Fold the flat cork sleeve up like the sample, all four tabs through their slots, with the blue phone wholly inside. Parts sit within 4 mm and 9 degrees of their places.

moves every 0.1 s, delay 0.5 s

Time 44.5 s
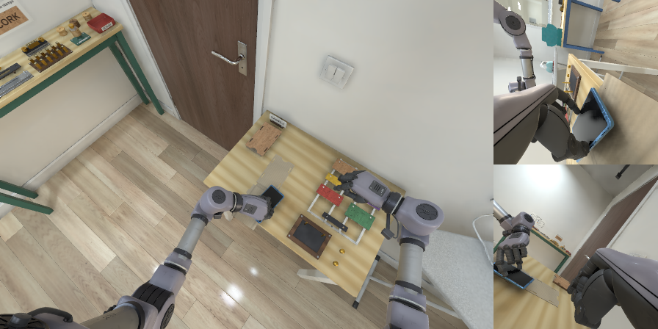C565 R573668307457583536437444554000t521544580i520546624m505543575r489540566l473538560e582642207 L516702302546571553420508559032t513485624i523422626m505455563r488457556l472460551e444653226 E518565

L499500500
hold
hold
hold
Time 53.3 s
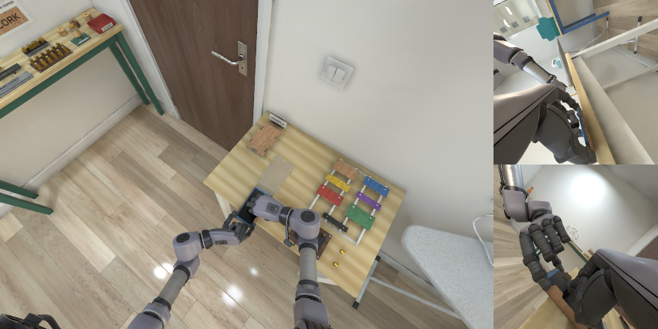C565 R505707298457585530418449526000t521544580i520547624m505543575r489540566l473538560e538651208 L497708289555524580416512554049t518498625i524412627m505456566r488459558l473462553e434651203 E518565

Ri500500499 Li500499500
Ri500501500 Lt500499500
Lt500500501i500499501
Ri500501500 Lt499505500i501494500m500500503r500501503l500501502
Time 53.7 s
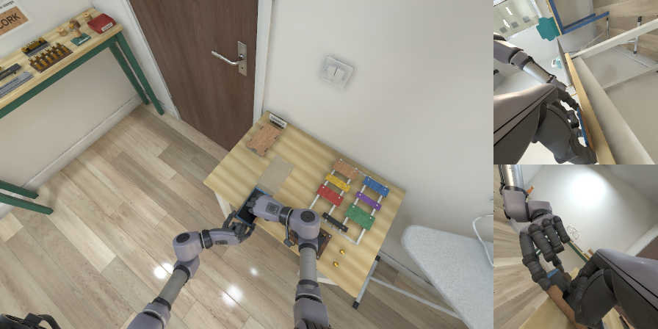C565 R505707298457585530418449526000t521544580i520547625m505543575r489540566l473538560e538651208 L497708289555524580416512554051t518500625i524412626m505456565r488458557l473461552e434651203 E518565

Ri500501500 Lt497509499i501489499m500500505r500501505l500501504
Ri500502500 Lt497509497i501487496m500500506r500501506l500501505
Ri500502500 Lt497507497i501492498m500500505r500500505
Lt498502499i500498499r500500503l500500502
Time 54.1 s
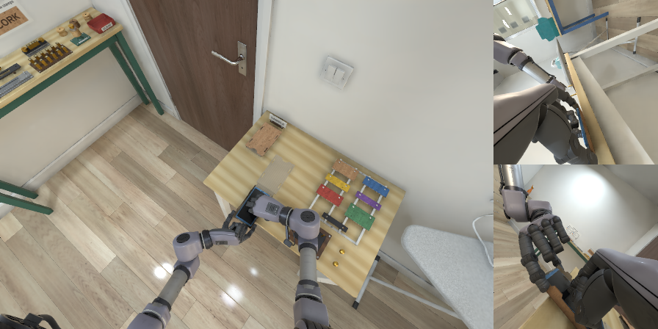C565 R505707298457585530418449526000t521544580i520548625m505543575r489540566l473538560e538651208 L498708289555524580416511554056t518503624i525408626m505456566r488459558l473461553e434651202 E518565

Ri500502500 Lt500499501i500501501m500500502r500500502l500500501
Ll500500501
Ri500502500
Ri500502500
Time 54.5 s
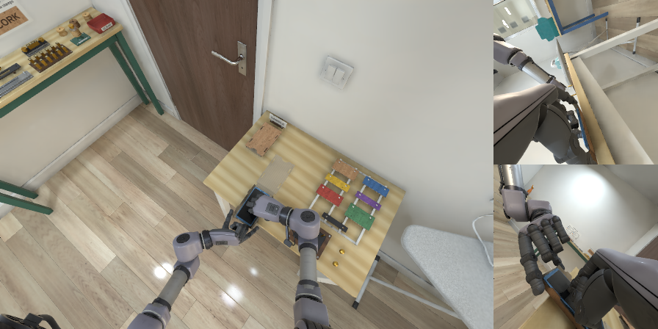C565 R505707298457585530418449526000t521544580i521549625m505543575r489540566l473538560e538651208 L498708288554524580416511553072t516513623i526395624m505456571r489460563l473462558e434651202 E518565

Ri500503500
hold
L500499499t500498501
hold
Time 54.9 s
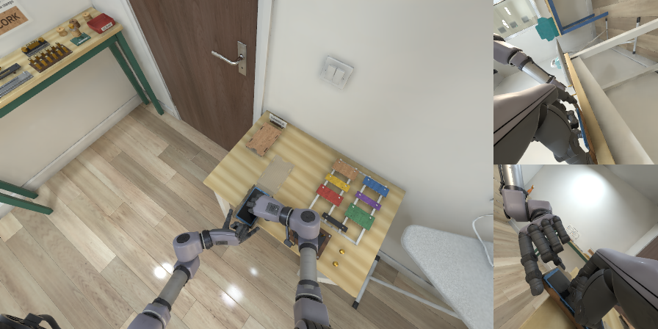C565 R505707298457585530418449526000t521544580i521549625m505543575r489540566l473538560e538651208 L498708288554524580416511553073t515513623i526395624m505456574r489460566l473463559e434651202 E518565

L499498499
Ri500503500 L498496499499500501500
L495493499497500502500
Ri500503500 L490489500495500504500
L483485504493500505500t500494501i500505501
Ri500503500 L476484513491500506500t500492501i499508501
L472485523489501507500i499507501
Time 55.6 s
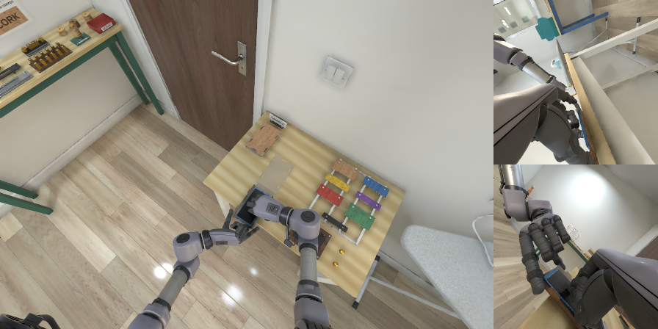C565 R505707298457585530418449526000t521544580i521549625m505543575r489540566l473538560e538651208 L498707288554524580416511553072t515512623i526395625m505456574r489460566l473462559e434651202 E518565

L476487534489501507500t500494501i500505501
L485489542490500507500t500499500i500501500
L499491548490500507500
L512493551490500506500
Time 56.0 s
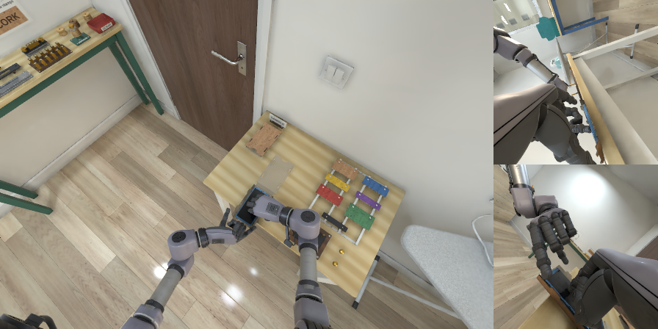C565 R505707298457585530418449526000t521544580i521550625m505543575r489540566l473538560e538651208 L494703289553532579416510553069t515510624i526396625m505456574r489460566l473462559e429650200 E518565

L524496549491500505500t500501500
L531497544492500505500
L537498538493500505500
L542500532494500505500
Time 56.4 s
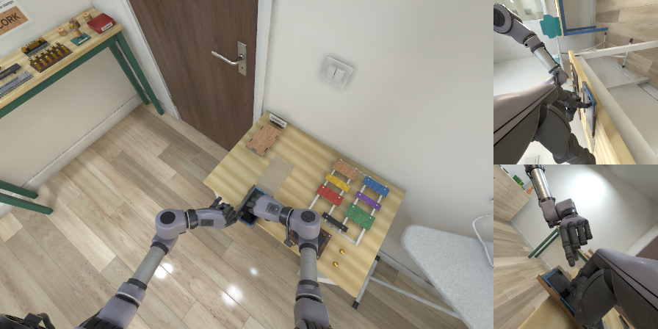C565 R505707298457585530418449526000t521544580i521550625m505543575r489540566l473538560e538651208 L484698302549549572415510552057t515502625i525404626m505456574r489460566l473462559e418650211 E518565

L549502525494500505500
L552503519494500505500
L552505515494500505500
L547507513494500505500
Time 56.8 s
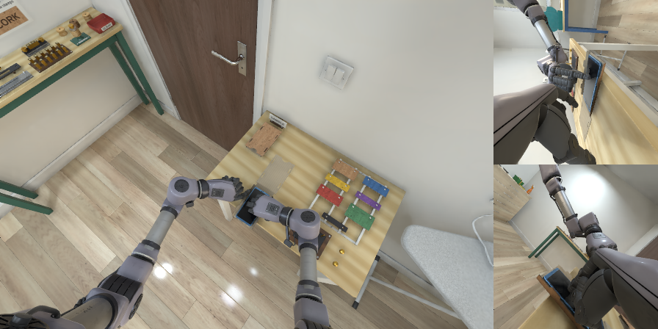C565 R505707298457585530418449526000t521544580i521550625m505543575r489540566l473538560e538651208 L493697322545562565414509551059t515504624i525404626m505456574r489460566l473462559e426652234 E518565

Ri500503500 L540510511495500504500
L530512509497500503500
L518511506
L508507503
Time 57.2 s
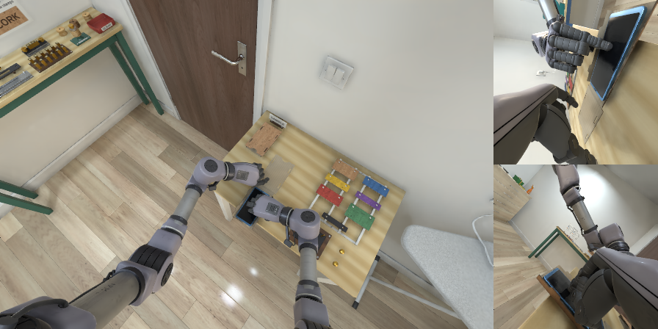C565 R505707298457585530418449526000t521544580i521550625m505543575r489540566l473538560e538651208 L513698334540570559414508550059t515504624i525404626m505456574r489460566l473462559e443649250 E518565

L502504501
L500502499
hold
L499501499499500500500
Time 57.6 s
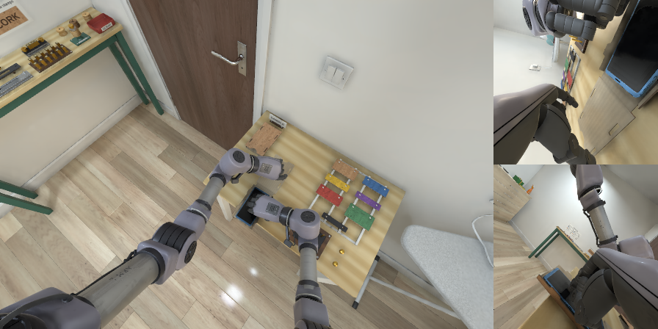C565 R505707298457585530418449526000t521544581i521550625m505543575r489540566l473538560e538651208 L530702339536576554413506550059t515504624i525404626m505456574r489460566l473462559e457641262 E518565

hold
L499500500
hold
hold
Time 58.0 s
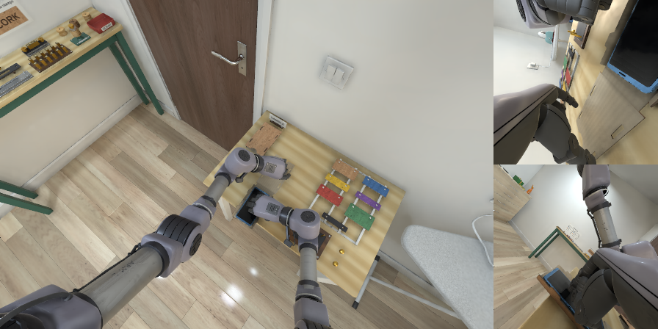C565 R505707298457585530418449526000t521544581i521550625m505543575r489540566l473538560e538651208 L533704340536576554413506550059t515504624i525404626m505456574r489460566l473462559e459639265 E518565

L499502499
L499504499
L500507499
L500508499501500500500
L500507499
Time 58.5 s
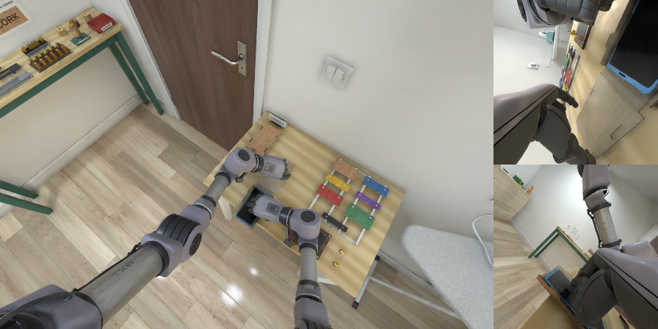C565 R505707298457585530418449526000t521544580i521550625m505543575r489540566l473538560e538651208 L532704340536577553413506549059t515504624i525404626m505456574r489460566l473462559e459639265 E518565

L500506498
L500503499
hold
Lt500498500i500501500
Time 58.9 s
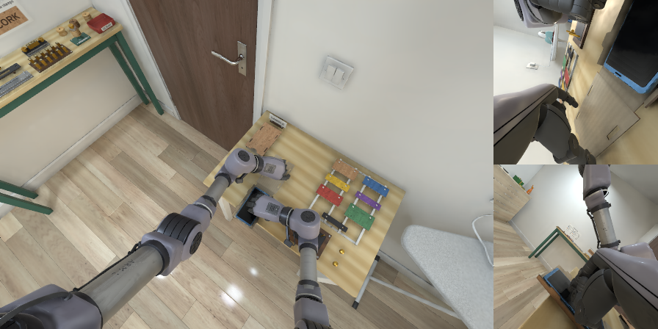C565 R505707298457585530418449526000t521544581i521550625m505543575r489540566l473538560e538651208 L532706340536577553413506549059t515504624i525404626m505456574r489460566l473462559e460638265 E518565

Lt500495500i500505500
hold
Lt500495500i500505500
Lt500495500i499506500
Lt500495500
Lt500495500i499506500
Lt501500500i499507500
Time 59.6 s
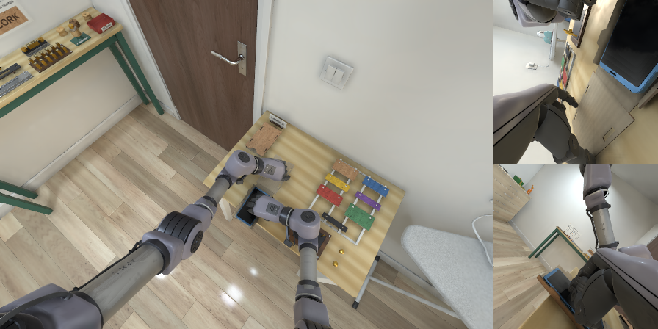C565 R505707298457585530418449526000t521544581i521550625m505543575r489540566l473538560e538651208 L533707340536576554413506550057t515502624i525404626m505456574r489460566l473462559e460638266 E518565

hold
Lt500501500i499507500
Lt500493501i499508501
Ri500502500 Lt501481500i499518500m500500497r500500497l500500498
Lt502470497i498529496
Lt502468496i498532495m500500497r500500497l500500497
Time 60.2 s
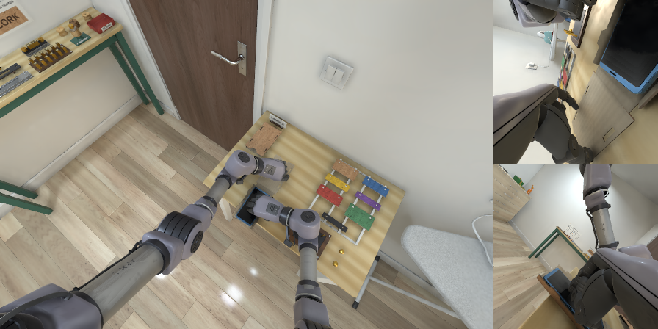C565 R505707298457585530418449526000t521544581i521550625m505543575r489540566l473538560e538651208 L533707340536576553413507550048t515497624i524411625m505456574r489460566l473462559e460638266 E518565

Lm500500497r500500497
Lm500500497l500500498
Lm500500497r500500497l500500498
Lm500500497r500499497l500500498
hold
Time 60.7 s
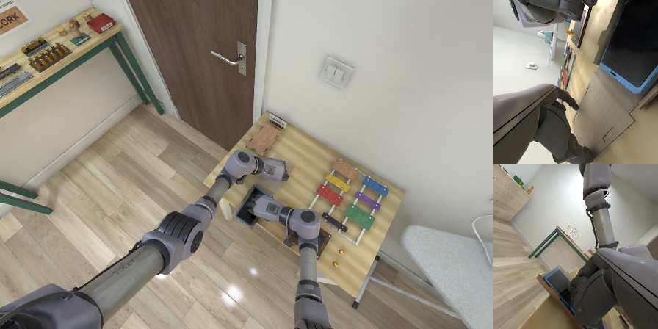C565 R505707298457585530418449526000t521544580i521550625m505543575r489540566l473538560e538651208 L533707339536576553413507550047t515496625i524411626m505456571r489460563l473462557e460638266 E518565

Lm500500497r500499497l500499498
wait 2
L499499499502501500500m500499498r500499499l500499498
L498496499503501499500
L498492498506501497500
L497487496508500495500
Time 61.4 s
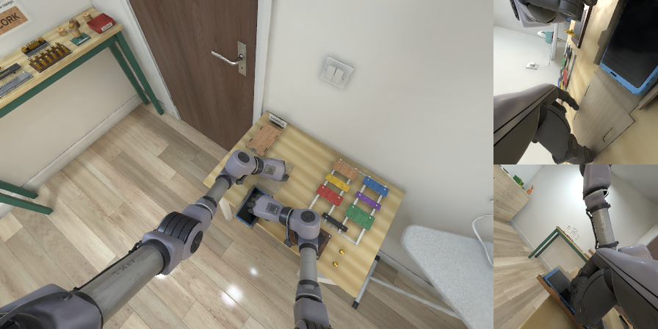C565 R505707298457585530418449526000t521544581i521550625m505543575r489540566l473538560e538651208 L533707339537576553413507549047t514496625i524411626m505456565r488459557l473462553e460638266 E518565

L495483494511500492500
L494481492513501491500
L492480489514501490500
L491479487514500490500
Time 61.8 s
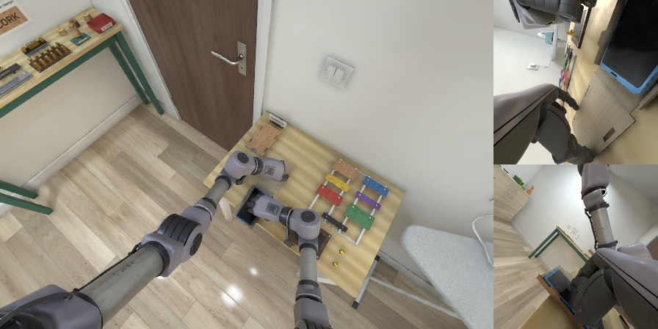C565 R505707298457585530418449526000t521544580i521550625m505543575r489540566l473538560e538651208 L533706339538574555414507550048t515496625i524411626m505455563r488458556l472461551e460639265 E518565

Ri500502500 L489481485514500490500
Ri500502500 L489484485513500490500
Ri500502500 L489487485512500491500
Ri500502500 L490489486510500492500
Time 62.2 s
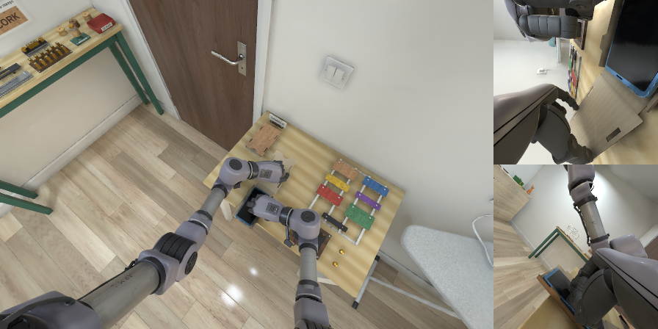C565 R505707298457585530418449526000t521544581i521550625m505543575r489540566l473538560e538651208 L531698337546560566414509551048t514496625i524411626m505455563r488458556l472461551e456645255 E518565

Ri500501500 L493493489507500495500
L496496494504500497500
L500500499501501500500
Ri500501500 L503503504498501502500
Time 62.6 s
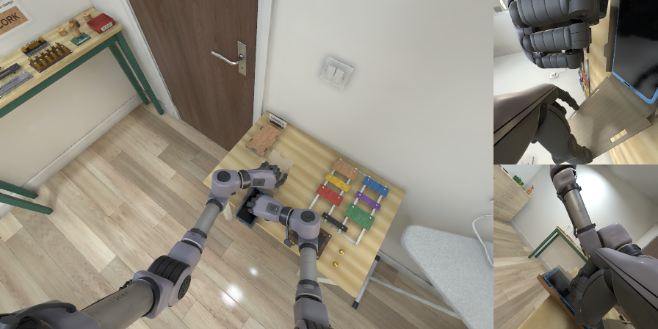C565 R505707298457585530418449526000t521544580i521550626m505543575r489540566l473538560e538651209 L527689332553539576416512552048t513496625i524411626m505455563r488458556l472461551e453650241 E518565

L506506509494500505500
L507507510492500506500
L506507509493501506500
Ri500500499 L505507508494500505500
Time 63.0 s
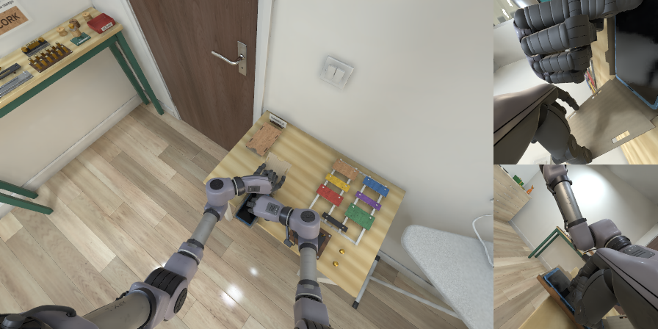C565 R505707298457585530418449526000t521544580i521551626m505543575r489540566l473538560e538651209 L525686328555528579416513554048t513496625i524411626m505455563r488458556l472461551e451651234 E518565

L503505505496500503500
L502502502
hold
hold
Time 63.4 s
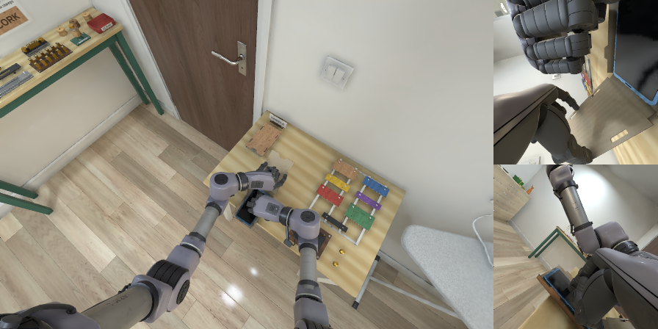C565 R505707298457585530418449526000t521544580i521551626m505543575r489540566l473538560e538651208 L527689331553538576416512553048t513496625i524411626m505455563r488458556l472461551e452650239 E518565

R502503496 L500500500
R504498495
R512491492498502500500i500500499
R521485490497505502500i500501500
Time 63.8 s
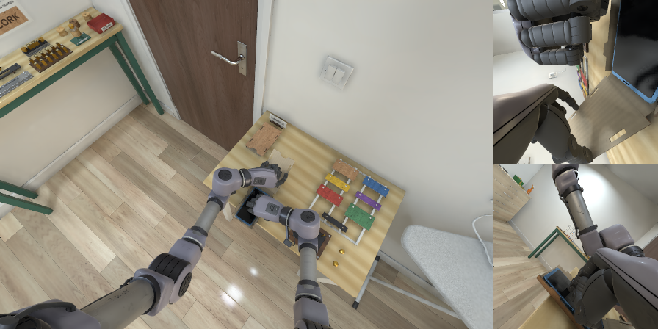C565 R505707298457585530418449526000t521544580i521550626m505543575r489540566l473538560e538651208 L528691333551543574415511552048t514496625i524411626m505455563r488458556l472461551e453649243 E518565

R532482488496509504500i500501500
R540483488495512505500i500501500
R543485496493513506500i500501500
R544486506492515506500i500501500
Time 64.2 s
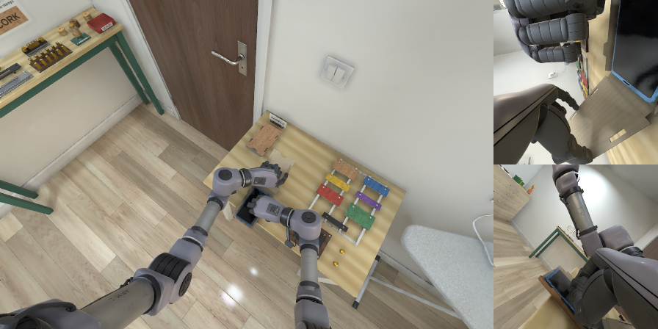C565 R506706297457585530418450526000t521544580i520548625m505543575r489540566l473538560e538651207 L528691333551543574415511552048t513496625i524411626m505455563r488458556l472461551e453649243 E518565

R541487519491515506500i500501500
R539488526490516507500i500501500
R537488529491516506500i500501500
R536488529490517506500
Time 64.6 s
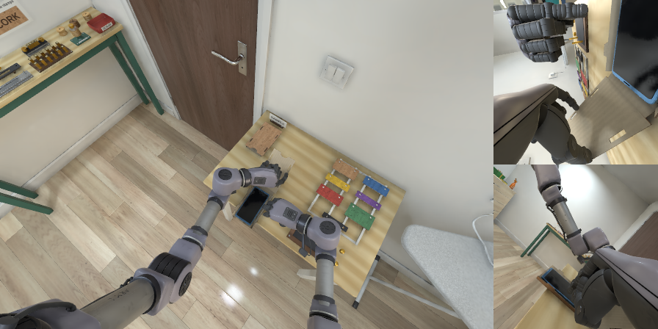C565 R520699292457585530425448541000t521544580i520546624m505543575r489540566l473538560e543653198 L528691333552543574416511552048t513496625i524411626m505455563r488458556l472461551e453649243 E518565

R533490531490516505500i500501500
R528491535489516504500
R523492538489516503500
R518493540489516502500i500501500
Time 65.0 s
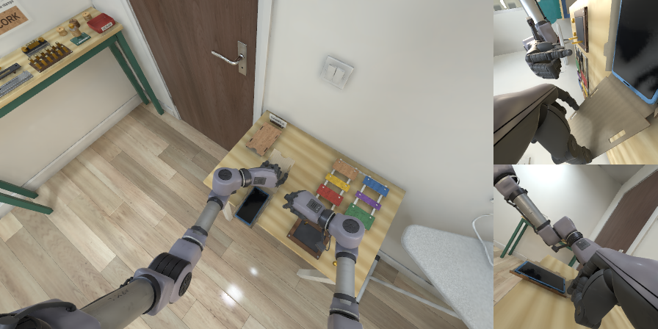C565 R537693300455585528442448563000t521544580i520545624m505543575r489540566l473538560e554652199 L528691333552543574416511552048t513496625i524411626m505455563r488458556l472461551e453649243 E518565

R515494541488516502500
R511495542488515502500
R503497540490513501500
R493499537491512500500
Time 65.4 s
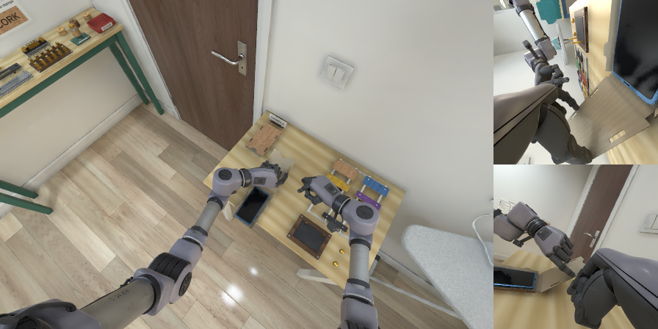C565 R550689314455586525462456582000t521544580i520545624m505543575r489540566l473538560e562649208 L528691333552543574416511552047t513496625i524411626m505455563r488458556l472461551e453649243 E518565

R482500531493509500500
R478501523496506500500
R479501512
R485501503
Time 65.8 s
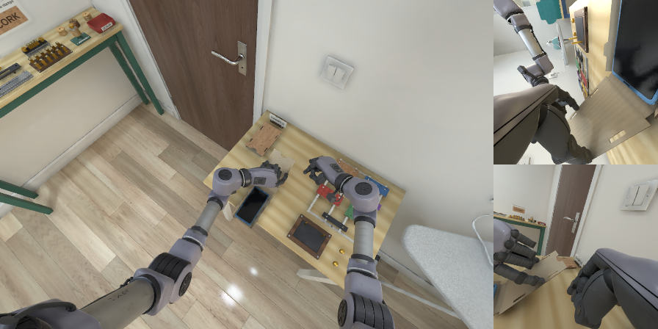C565 R556687331457588520483470594000t521544580i520545624m505543575r489540566l473538560e564644222 L528691333552543574416511552047t513496625i524411626m505455563r488458556l472461551e453649243 E518565

R491501498
R495501497 Li498531496r500499500l500499500
Lt503479500i498522499m500500503r500500502l500500502
R500500499 Lt502498502i500502502m500501506r500502506l500501504
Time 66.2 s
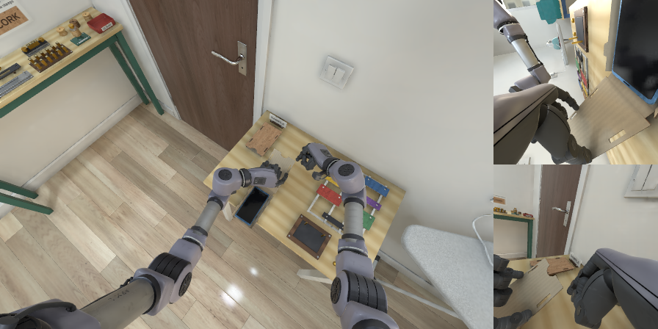C565 R549687343458589517494479597000t521544580i520545624m505543575r489540566l473538560e560638234 L528691333552543574416511552047t513496625i524411626m505455563r488458556l472461551e453649243 E518565

Lt502512500i501489500m500503509r500502507l500501504
Lt502514499i501486499m500501508l501502506
Lm500500506r500501505l500501505
Lt501504499
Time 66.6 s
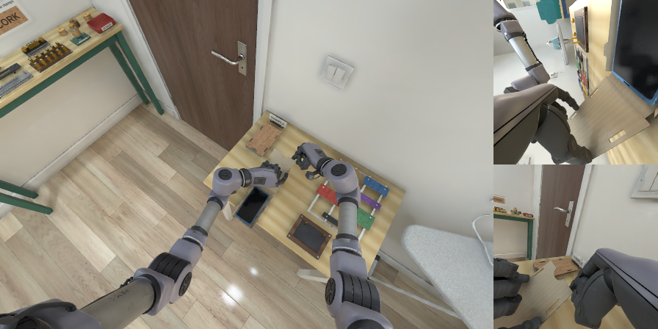C565 R545688342459589517494478597000t521544580i520545624m505543575r489540566l473538560e557639233 L528691333552543574416511552047t513495625i524411626m505455563r488457556l472460551e453649243 E518565

hold
Li500501500
hold
hold
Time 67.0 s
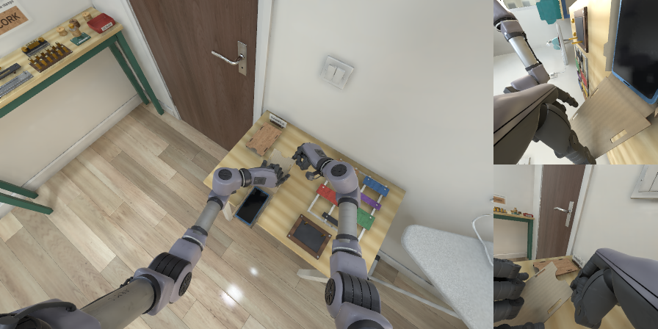C565 R546688342459589517494478597000t521544580i520545624m505543575r489540566l473538560e557639233 L528691333552543574416511553064t515507625i525400626m505457573r489459563l473462557e453649243 E518565

L497500496499500501500t500501500i500498500
L494500491498500502500t500503499i501496499
L488500482497500503500
L483500475495500504500
L478503468493501505500
L475506464492501506500
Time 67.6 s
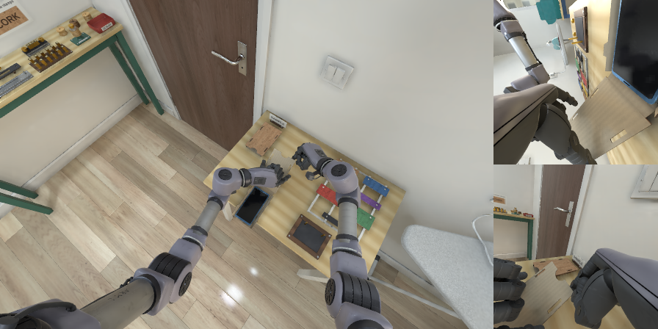C565 R546688342459589517494478597000t521544580i520545624m505543575r489540566l473538560e557639233 L528691333552543574416511552066t515509624i525399626m505457575r489460566l473462559e453649243 E518565

L474509463492500505500
L475510464492500505500
L477510467493500505500
L479510470494501504500
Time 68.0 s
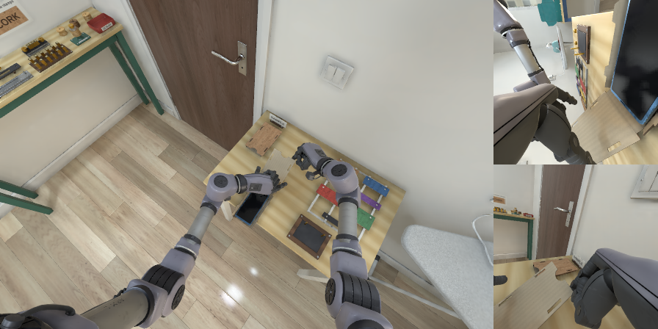C565 R546688342458589517494478597000t521544580i520545624m505543575r489540566l473538560e557639233 L522691325549550571415510552071t515512623i526395625m505457575r489460566l473462559e449651236 E518565

L482509474495501503500
L484508477496500503500
L488506483497500502500
L492504489498500501500
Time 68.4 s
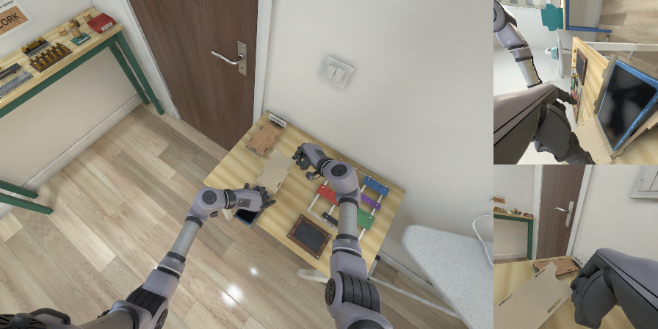C565 R546688342458589517494478597000t521544580i520545624m505543575r489540566l473538560e558639233 L512695309545562565414509551071t515512623i526395625m505457575r489460566l473462559e440653223 E518565

L496502495
L499501498
hold
hold
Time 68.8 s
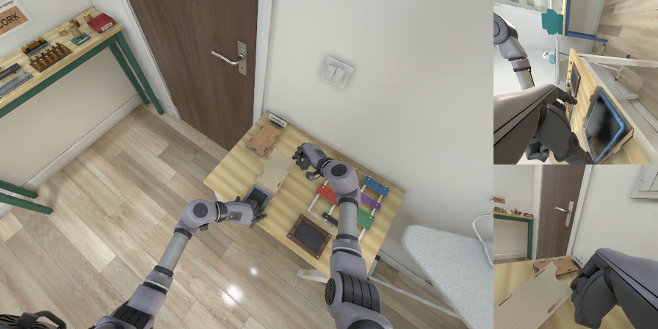C565 R546688342458589517494478597000t521544580i520545624m505543575r489540566l473538560e558639233 L504699298542568560414508551071t515512623i526395625m505457575r489460566l473462559e433653214 E518565

hold
hold
hold
hold
hold
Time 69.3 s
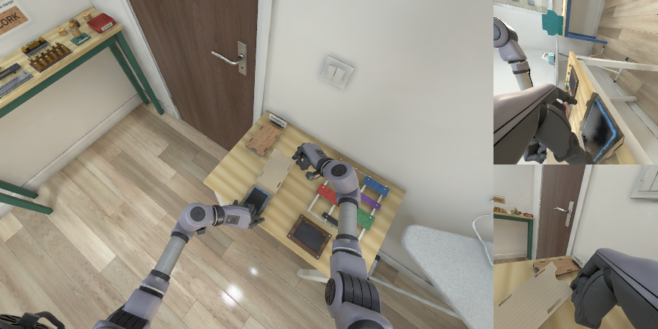C565 R546688342459589517494478597000t521544580i520545624m505543575r489540566l473538560e557639233 L503700296541569559414508551071t515512623i526395625m505457575r489460566l473462559e431652212 E518565

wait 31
L496503495502500499500
L491506489504500497500
L486511483507500495500
L485515481509500494500
L488516485507500495500
L494514492505500497500
L498511498
L500507499
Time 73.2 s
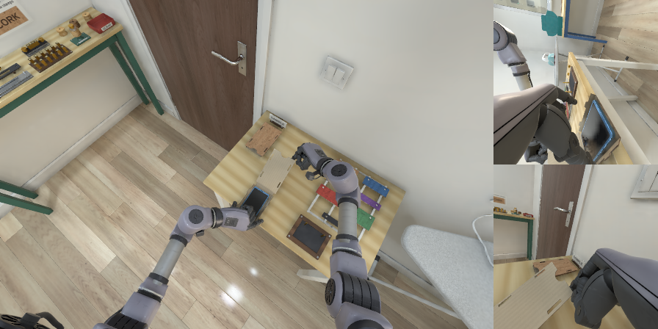C565 R546687342459589517494478597000t521544580i520545624m505543575r489540566l473538560e557639233 L501701294543567561414508551071t515512623i526395625m505457575r489460566l473462559e430652209 E518565

L500503500
hold
hold
Lt500497501i500503501
